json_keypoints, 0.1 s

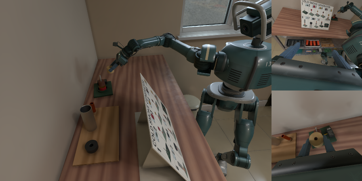R 197 -769 180, 32 -68 -66, -90 -44 1, 41. L 381 234 315, 12 -84 -52, -99 -16 4, 110. Base. Camera 971 -263 644, -74 -33 -58, -37 93 -5
{"right": {"points": [157.9, -687.5, 259.2, 224.3, -755.6, 180.0, 169.1, -782.3, 180.3]}, "left": {"points": [366.5, 335.3, 377.9, 317.0, 223.4, 317.4, 445.2, 244.7, 312.8]}, "base": [0.0, 0.0, 0.000]}

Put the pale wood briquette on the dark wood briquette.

{"right": {"points": [159.5, -690.3, 259.4, 221.6, -760.6, 180.2, 175.2, -783.1, 180.5]}, "base": [-0.1, 0.1, 0.000]}
